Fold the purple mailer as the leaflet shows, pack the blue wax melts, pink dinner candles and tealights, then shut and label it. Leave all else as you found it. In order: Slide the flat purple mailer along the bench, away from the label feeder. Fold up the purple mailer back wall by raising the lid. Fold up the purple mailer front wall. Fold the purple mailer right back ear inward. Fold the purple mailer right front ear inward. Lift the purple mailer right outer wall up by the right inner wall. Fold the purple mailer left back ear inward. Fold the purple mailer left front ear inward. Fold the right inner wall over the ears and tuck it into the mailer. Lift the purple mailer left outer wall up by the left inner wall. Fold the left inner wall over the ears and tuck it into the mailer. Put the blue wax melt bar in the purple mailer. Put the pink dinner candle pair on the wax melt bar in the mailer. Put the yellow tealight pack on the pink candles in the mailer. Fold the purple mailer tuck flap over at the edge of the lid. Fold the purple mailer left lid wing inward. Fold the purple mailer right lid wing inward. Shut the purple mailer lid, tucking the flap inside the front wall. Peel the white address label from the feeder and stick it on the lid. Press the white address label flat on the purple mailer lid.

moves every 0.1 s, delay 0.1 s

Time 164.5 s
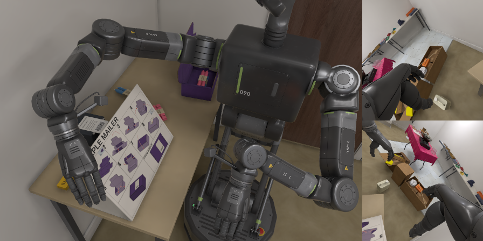C546 R435658353500600500547500412096t515488623i521606624m504606626r487607622l472605602e439614450 L528695342500600500539500592062t515492625i521416626m504415625r487415622l472413609e608683358

R446516541500515501500e490513536
R449520542500515501500e492513535
R454524543500516501500e493515535
R459531545500517500500e495518539
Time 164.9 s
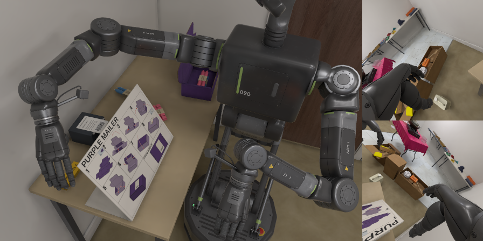C546 R415665369500600499529500404096t515488623i521606624m504606626r487607622l472605602e435619464 L528695342500600500539500592062t515492625i521416626m504415625r487415622l472413609e609682358

R464536545500518500500
R468540545500518500500
R472544545500518500500
R476547543501518500500
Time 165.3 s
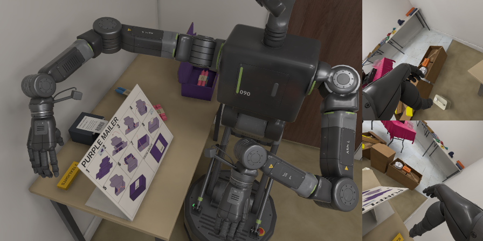C546 R401680386500600499505499400096t515488623i521606624m504606626r487607622l472605602e435627479 L528695342500600500539500592062t515492625i521416626m504415625r487415622l472413609e609683358

R479549540501517501500
R484550535500515501500
R488550530500513501500
R492551525500511500500
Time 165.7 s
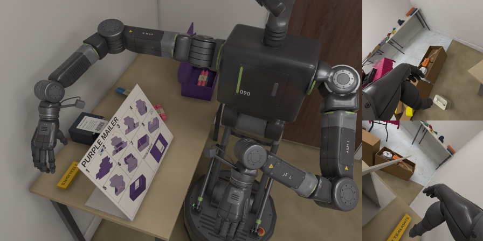C546 R393699400500600500484500401096t515488623i521606624m504606626r487607622l472605602e436634488 L528695342500600500539500592062t515492625i521416626m504415625r487415622l472413609e609683358

R495552521500509500500
R497553520500508500500
R498550517500507501500
R499533512500505501500
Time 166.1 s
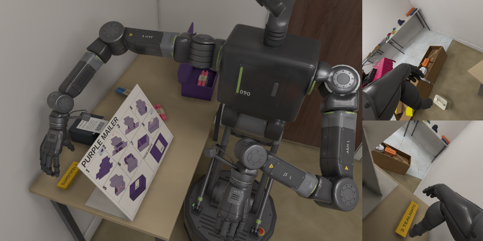C546 R390719408500600500472500404096t515488623i521606624m504606626r487607622l472605602e436637488 L528695342500600500539500592062t515492625i521416626m504415625r487415622l472413609e609683358

hold
hold
hold
hold
